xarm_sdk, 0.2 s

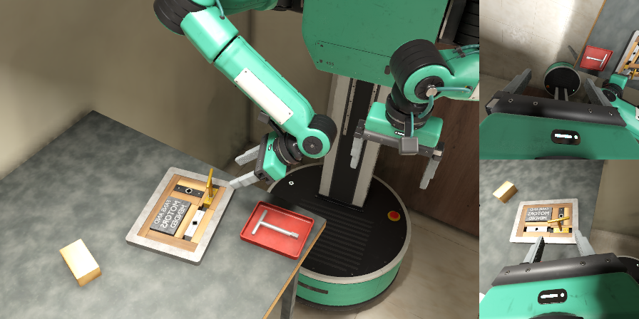R 540 -156 115, 19 -75 -64, -97 -25 0, 63. L 586 153 297, 0 0 -100, 0 -100 0, 110. Camera 1234 162 929, -64 -29 -71, -41 91 -1
right.set_servo_cartesian([539.6, -155.9, 114.6, 179.6, -50.3, -75.2])
right.set_gripper_position(486)
left.set_servo_cartesian([586.3, 153.3, 297.5, 180.0, 0.1, 0.1])
left.set_gripper_position(850)

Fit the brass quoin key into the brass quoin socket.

right.set_servo_cartesian([536.8, -141.7, 148.8, 179.4, -50.4, -75.0])
right.set_gripper_position(540)
left.set_servo_cartesian([586.4, 152.8, 297.5, 180.0, 0.1, 0.1])
